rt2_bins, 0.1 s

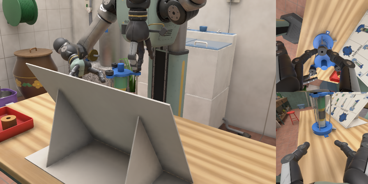R 432 93 93, 6 94 -34, 100 -6 0, 70, tips 0 -44 145, 23 103 129, 0 43 146, -23 102 129. L 408 339 212, 0 0 -100, 87 50 0, 23, tips 0 22 145, 23 -101 131, 0 -19 147, -23 -103 129. Camera 969 977 438, -62 -70 -35, -75 66 2

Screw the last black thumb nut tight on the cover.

0 128 128 128 128 128 128 113 128 128 128 128 128 128 128 128 128 128 128 128 128 128 128 128 128 89 244 128 122 125 128 130 130 128 136 123 128 130 130
